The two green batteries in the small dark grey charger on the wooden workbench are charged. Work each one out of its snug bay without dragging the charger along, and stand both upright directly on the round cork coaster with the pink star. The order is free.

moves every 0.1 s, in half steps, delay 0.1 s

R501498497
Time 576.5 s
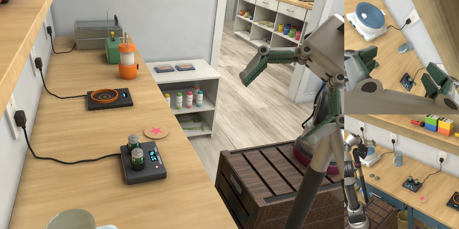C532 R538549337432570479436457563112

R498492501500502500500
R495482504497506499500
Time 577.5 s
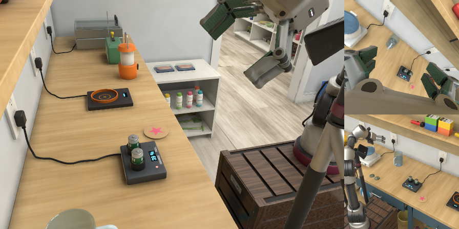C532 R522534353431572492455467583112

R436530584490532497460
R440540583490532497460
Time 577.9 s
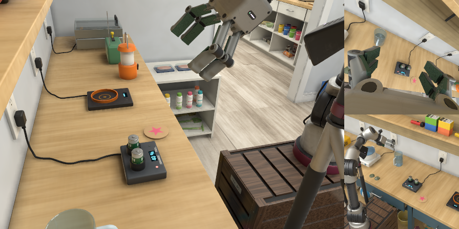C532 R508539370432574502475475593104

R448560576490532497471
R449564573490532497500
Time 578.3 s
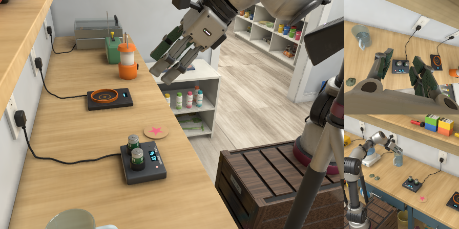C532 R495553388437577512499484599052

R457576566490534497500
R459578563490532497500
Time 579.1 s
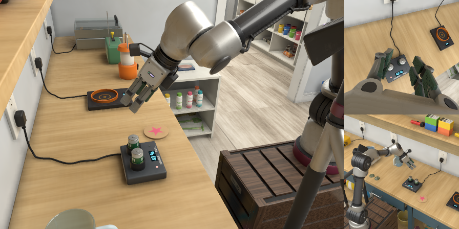C532 R478588413451583526543497590052

R475590538493518498500
R480584533497510499500
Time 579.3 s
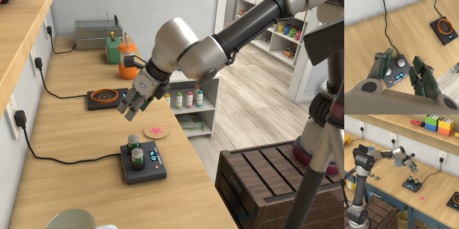C532 R475595416453584527549499587052

R486570526
R490558519
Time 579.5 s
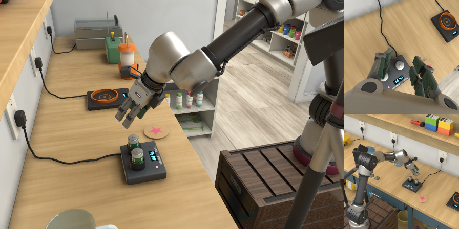C532 R472606421456585528553500585052

R494540513
R498526507
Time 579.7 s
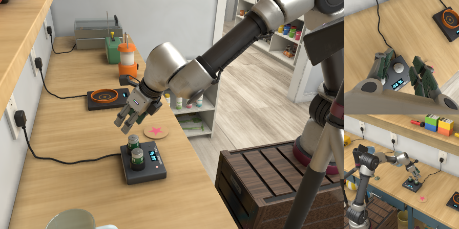C532 R471612423456585528553500585052

R501512502
hold
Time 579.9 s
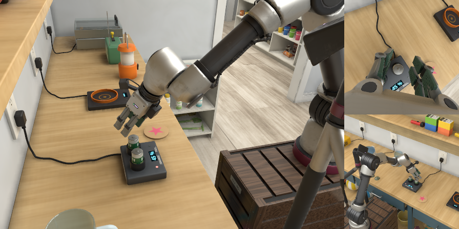C532 R471614424455585528553500585052

hold
hold
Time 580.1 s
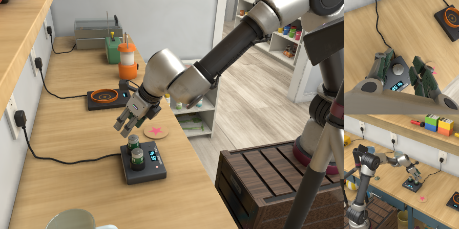C532 R470615424455585528553500585052

hold
hold
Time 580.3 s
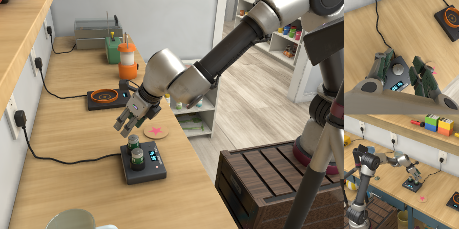C532 R470615424455585528553500585052

R505494496
hold
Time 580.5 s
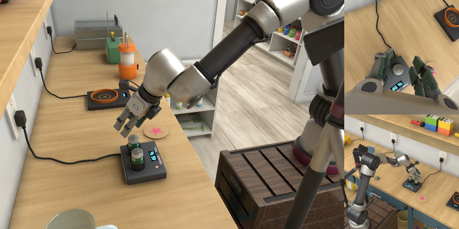C532 R470615424455585528553500585052

R505494496
hold
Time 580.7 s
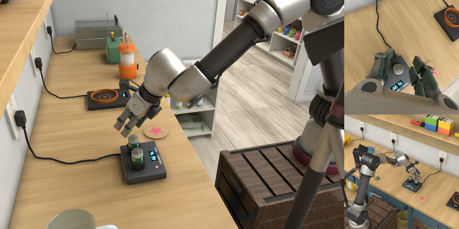C532 R471615423455585528553500585052

hold
hold
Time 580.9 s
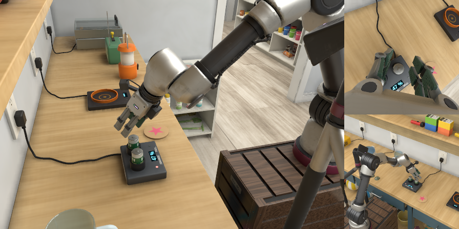C532 R471614423455585528553500585052

R504504499
R504514499
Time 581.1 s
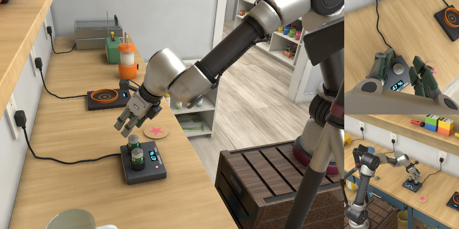C532 R471614423455585528553500585052

R504528501
R504538501
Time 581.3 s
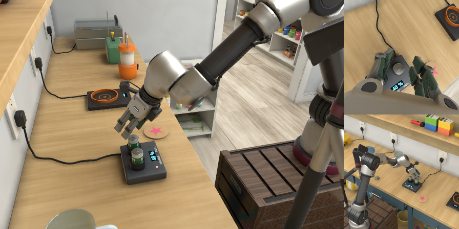C532 R471616423455585528553500585052

R504536499
R504528499
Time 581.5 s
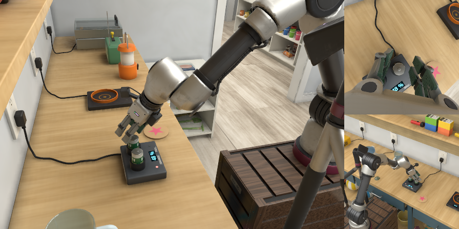C532 R471620423455585528553500585052

R504518499
R502510499
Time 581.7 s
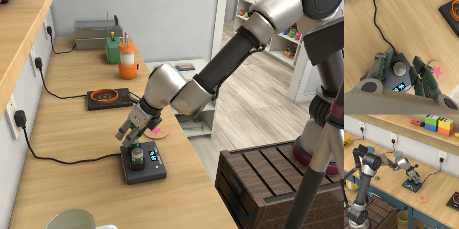C532 R471624423455585528553499585052

hold
hold
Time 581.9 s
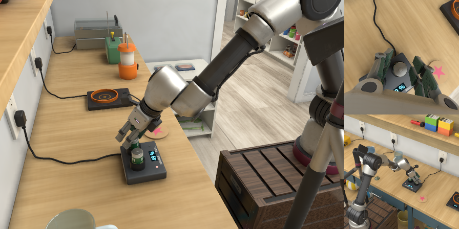C532 R471626423455585528553500585052

R504496499500500500470
hold
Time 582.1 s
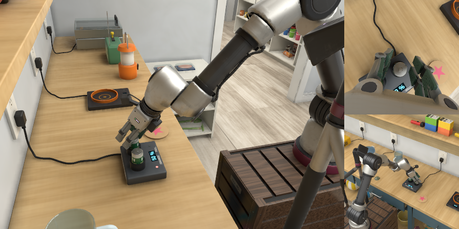C532 R471625423455585528553500585052

hold
hold
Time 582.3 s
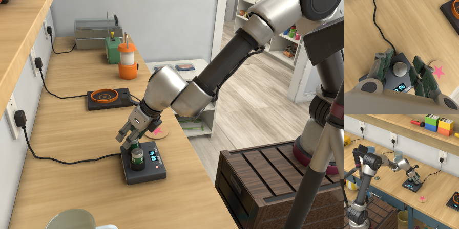C532 R471626423455585528553500585050

hold
hold
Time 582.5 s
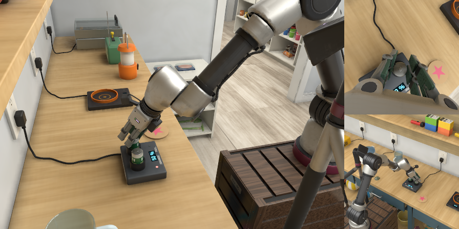C532 R471625423455585528553500585032

hold
hold
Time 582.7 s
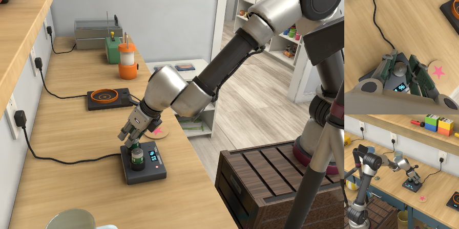C532 R471626423455585528553500585032

R502492499
R502486499
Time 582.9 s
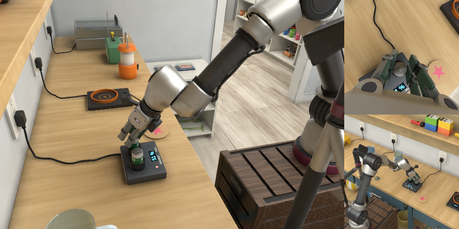C532 R471626423455585528553500585032

R502476499
R503468497
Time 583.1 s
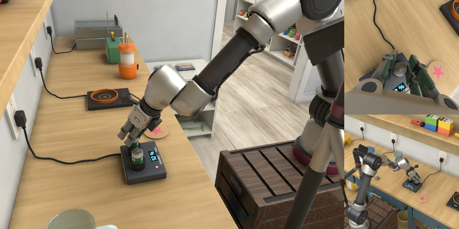C532 R471624424455585528553500585032

R503460497
R503460497
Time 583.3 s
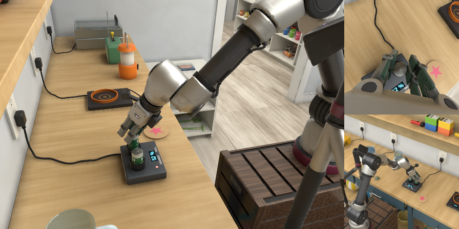C532 R471621423455585528553500585032

R502466499
R501476497
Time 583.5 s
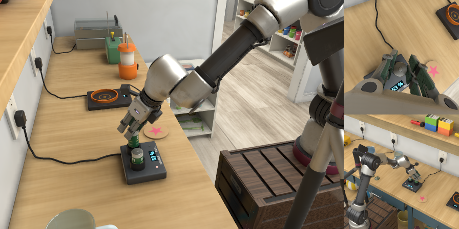C532 R471617423455585528553500585032

R502486499
hold
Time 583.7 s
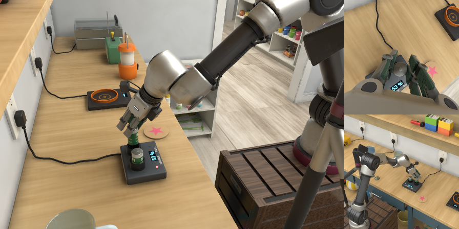C532 R471616423455585528553500585032

hold
hold
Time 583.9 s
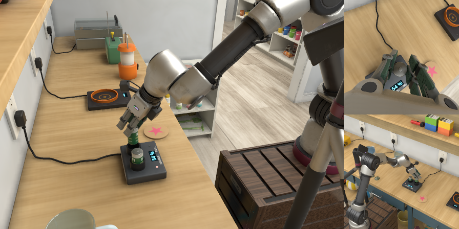C532 R471615423455585528553500585032

R509492507
R516488520500502500500
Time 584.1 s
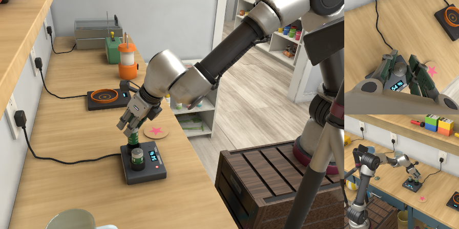C532 R471616424455585528553500585032

R530488544500510500500
R540490566500518500500
